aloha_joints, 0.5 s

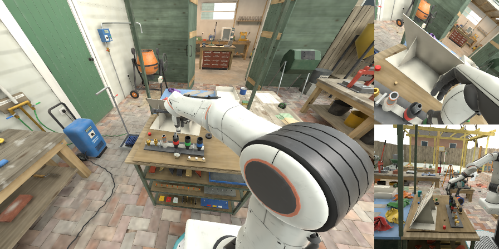R joints -33 6 105 -45 45 43, 603 278 200, 4 1 -100, 100 -2 4, 36, tips 21 38 177, 34 95 179, 9 95 178, -14 57 91, -31 57 83. Torso joints 455. Base. Head 6 40. Camera 26 167 711, 76 9 -64, 11 -99 0
[-0.569, 0.110, 1.841, -0.781, 0.784, 0.748, 0.26, 0.021, 0.038, 0.177, 0.034, 0.095, 0.179, 0.009, 0.095, 0.178, -0.014, 0.057, 0.091, -0.031, 0.057, 0.083, 0.455, 0.000, 0.000, 0.000, 0.113, 0.692]

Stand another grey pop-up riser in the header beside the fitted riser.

[-0.307, 0.068, 1.864, -0.540, 0.677, 0.395, 0.26, 0.021, 0.038, 0.177, 0.034, 0.095, 0.179, 0.009, 0.094, 0.178, -0.014, 0.057, 0.094, -0.030, 0.055, 0.085, 0.455, 0.000, 0.000, 0.000, 0.112, 0.692]
